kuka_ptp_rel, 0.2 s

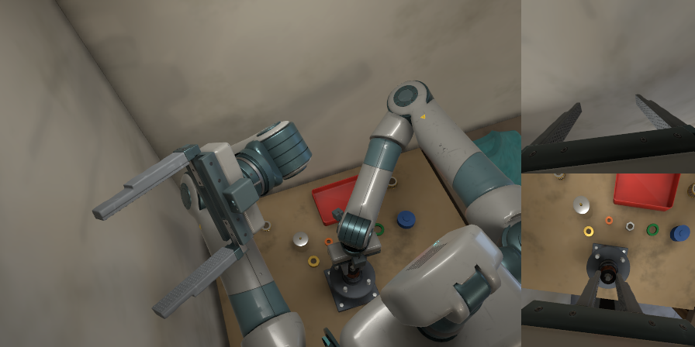R joints 86 14 -115 137 -113 75 -41, 327 -39 171, 0 0 -100, -22 -98 0, 36. L joints 91 0 -26 125 -111 -83 -166, 238 323 946, -36 88 30, -60 3 -80, 128. Torso joints 857. Camera -9 212 1379, 53 -12 -84, -45 -88 -16

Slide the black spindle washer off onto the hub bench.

R: PTP_REL {A1 1.96, A2 2.19, A3 1.11, A4 1.61, A5 2.09, A6 0.01, A7 -1.28}
R: GRIP(0.0)
L: PTP_REL {A1 0.01, A2 -0.03, A3 -0.04, A4 -0.07, A5 -0.04, A6 -0.02, A7 0.03}
